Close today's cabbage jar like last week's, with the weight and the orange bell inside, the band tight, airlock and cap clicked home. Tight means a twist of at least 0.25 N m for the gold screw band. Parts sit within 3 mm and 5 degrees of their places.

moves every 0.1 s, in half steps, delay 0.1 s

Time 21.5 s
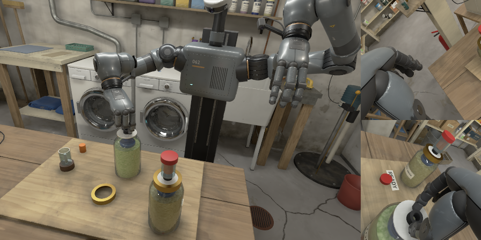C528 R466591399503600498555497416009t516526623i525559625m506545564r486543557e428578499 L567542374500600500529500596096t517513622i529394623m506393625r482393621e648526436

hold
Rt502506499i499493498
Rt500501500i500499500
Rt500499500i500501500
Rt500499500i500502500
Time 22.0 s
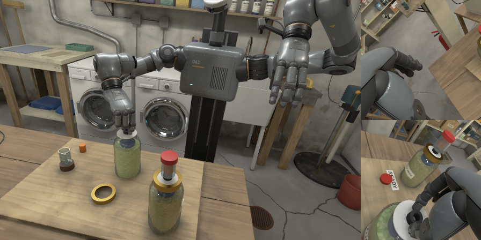C528 R466591399503600498555497416011t516525623i525560625m506545564r486543557e428578499 L567542374500600500529500596096t517513622i529394623m506393625r482393621e648526436

Rt500498500i500502500
Rt500497500i500502500
Rt501492500i501511500m500499504r500499504
Rt501494500m500500506r500499505
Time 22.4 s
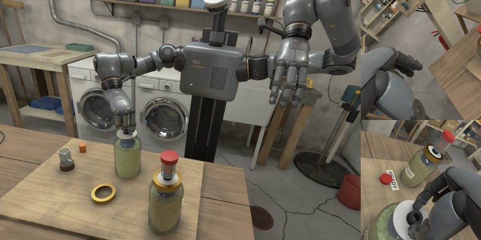C528 R466591399503600498555497416014t516523623i525562625m506545564r486543557e428578499 L567542374500600500529500596096t517513622i529394623m506393625r482393621e648526436

Rt501498500m500500506r500499505
Rt500502500m500500506r500499505
Rt500502500m500500505r500499505
Rm500500504r500499504
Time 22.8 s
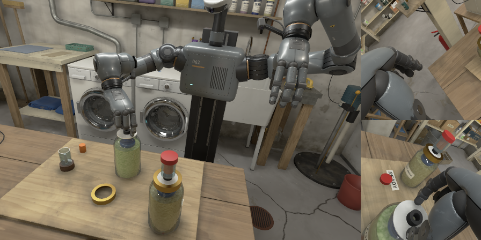C528 R466591399503600498555497416023t517519623i526573625m506544571r487541562e428578499 L567542374500600500529500596096t517513622i529394623m506393625r482393621e648526436

R500488500500496500500
R500466500500490500500
R497458490501486502500
R489470470501482502500
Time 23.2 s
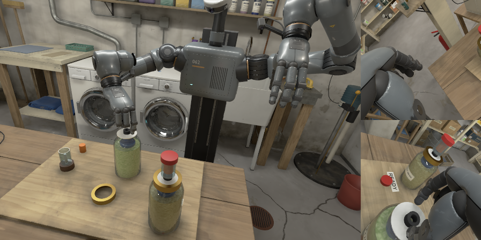C528 R466588399503600498558496418022t517520623i526573625m506544574r487540566e428577498 L567542374500600500529500596096t517513622i529394623m506393625r482393621e648526436

R480502454501478502500
R474540441500478500500
R473570436500478500500
R476584442500478503500
